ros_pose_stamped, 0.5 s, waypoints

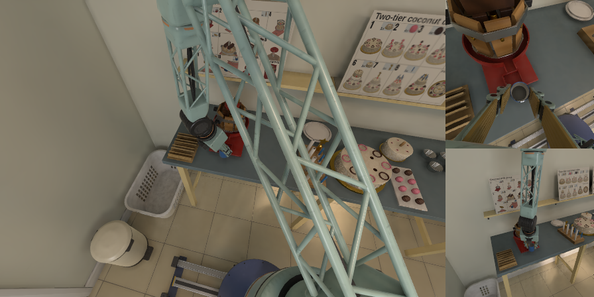R 594 349 78, 35 -21 -91, -51 -86 1, 51. Base. Camera 52 227 844, 58 13 -81, 22 -97 0
pose: {position: {x: 0.5943, y: 0.3487, z: 0.0783}, orientation: {x: 0.944, y: -0.256, z: 0.200, w: 0.058}}
gripper: {position: 0.0506}
base: {forward: 0.0000, left: 0.0000, turn_left: 0.000}

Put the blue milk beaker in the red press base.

pose: {position: {x: 0.6025, y: 0.3485, z: 0.0743}, orientation: {x: 0.944, y: -0.257, z: 0.201, w: 0.053}}
gripper: {position: 0.0478}
base: {forward: 0.0000, left: -0.0007, turn_left: 0.000}
